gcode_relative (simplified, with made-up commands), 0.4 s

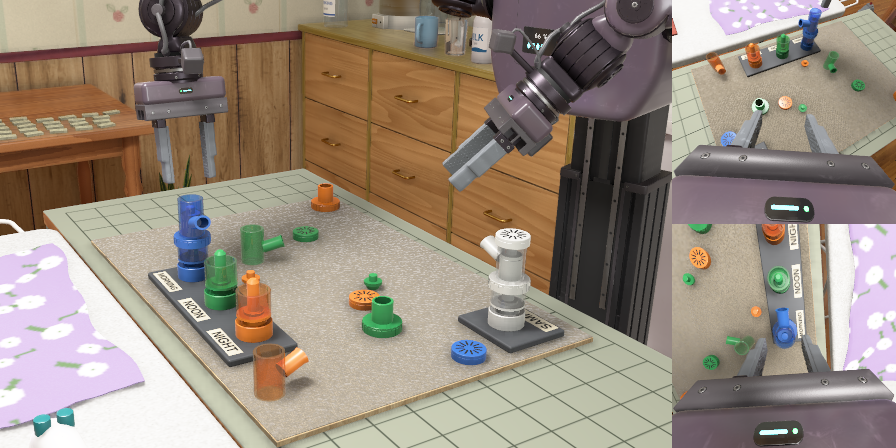R 645 -261 1030, 6 17 -98, 94 -34 0, 46. L 469 47 1055, 47 -53 -70, -75 -66 0, 58. Base. Camera 1348 631 1371, -70 -62 -35, -67 74 1

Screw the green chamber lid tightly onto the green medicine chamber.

T1 G91 G1 X0.3 Y-0.1 Z0.6
T2 G91 G1 X0.4 Y0.9 Z0.3
